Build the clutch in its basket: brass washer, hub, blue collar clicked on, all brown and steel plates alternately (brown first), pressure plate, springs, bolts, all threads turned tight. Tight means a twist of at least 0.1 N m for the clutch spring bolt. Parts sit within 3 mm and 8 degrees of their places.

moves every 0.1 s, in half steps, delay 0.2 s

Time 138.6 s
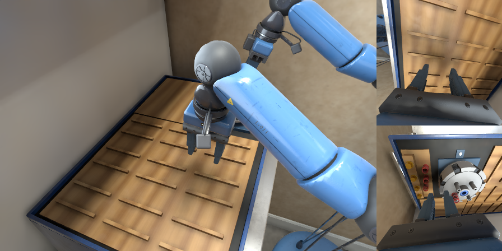C540 R541595418468594509470499404025e623577379 L504603345490599509408487538051e565577291

R521542513501526501500
R510540507501514501500
R504530501501506501500
R503518500
R500508500
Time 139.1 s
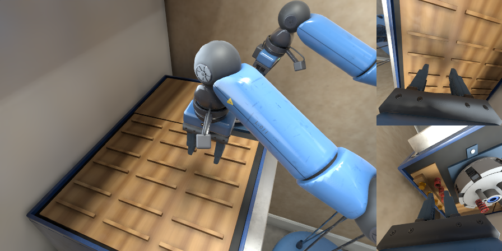C540 R549605423472593522439500421025e631578374 L504603345490599509408487538051e565577291

R500502500500500500500
R499500499
hold
hold
hold
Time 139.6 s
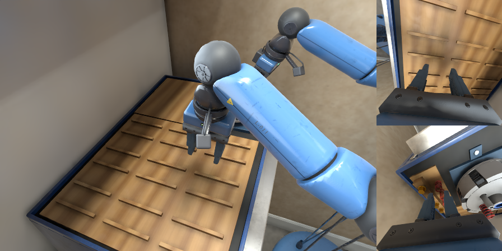C540 R549608423472593522439500421025e633578374 L504603345490599509409487538051e565577291

hold
R500508500
R499518499
R499522499
R500520500
R500512500
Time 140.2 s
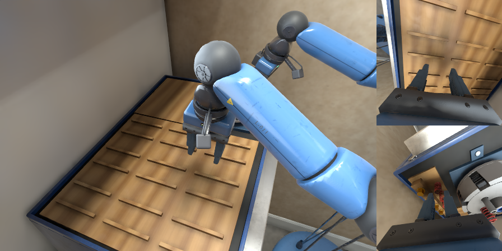C540 R549610423472593522439500421025e633578374 L504603345490599509409487538051e565577291

hold
hold
R501500499500500500487
hold
hold
hold
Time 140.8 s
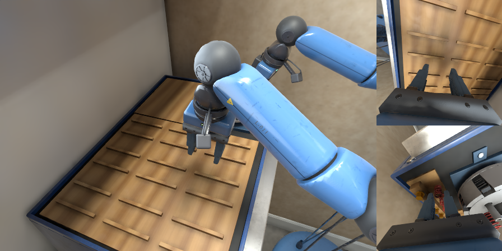C540 R549613423472593522439500421025e634578373 L504603345490599509409487538051e565577291

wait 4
R500492500
R500480500
R500462500
R500444500
R494432497
